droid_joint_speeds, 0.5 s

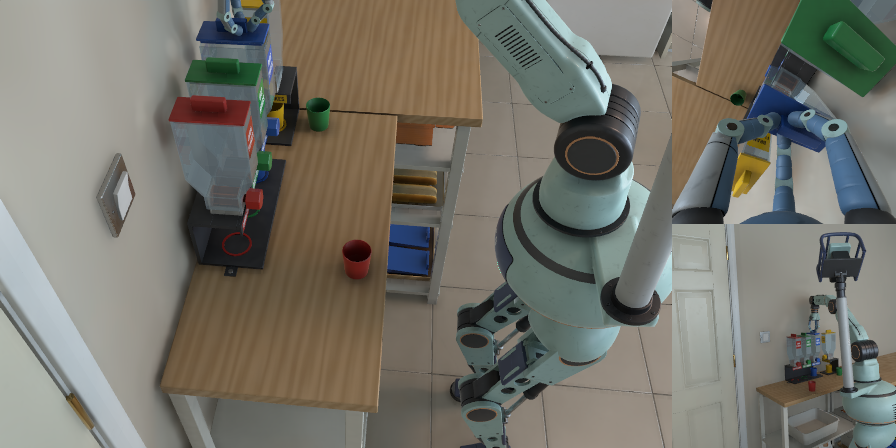R joints 17 35 47 3 90 -16, 590 -164 1208, 4 1 -100, 100 0 4, 11, tips 0 -13 145, 12 7 146, -12 7 146. Torso joints 302. Base. Camera 317 843 1878, 7 -64 -76, -99 -10 -1

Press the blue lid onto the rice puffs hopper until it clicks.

[-0.01, 0.04, 0.08, -0.02, -0.07, 0.02, 1.00, 0.000, 0.000, 0.000, 0.000, 0.000, 0.000, 0.000, 0.000, 0.000, 0.000, 0.000, 0.000, 0.000]
